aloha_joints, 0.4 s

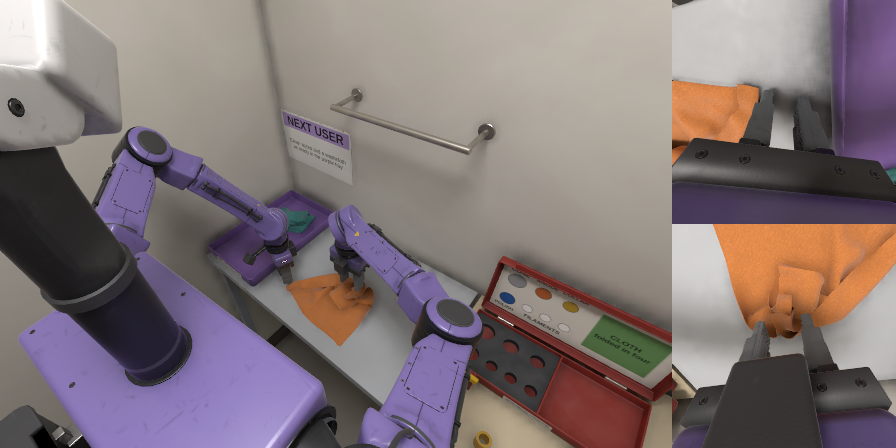R joints 72 0 93 68 39 103 39, 497 80 887, 0 0 -100, 5 100 0, 39. L joints 114 43 24 106 -68 -46 31, 446 292 820, -1 -2 -100, 47 88 -2, 26. Torso joints 804. Base. Camera 34 -278 1638, 56 48 -68, 60 -80 -7
[1.986, 0.758, 0.427, 1.842, -1.190, -0.799, 0.537, 0.28, 1.249, 0.006, 1.622, 1.191, 0.686, 1.804, 0.672, 0.41, 0.804, 0.000, 0.000, 0.000]

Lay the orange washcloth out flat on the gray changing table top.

[2.103, 0.844, 0.454, 1.918, -1.164, -0.951, 0.200, 0.37, 1.314, 0.138, 1.538, 1.496, 0.761, 1.800, 0.301, 0.44, 0.803, 0.000, 0.000, 0.000]
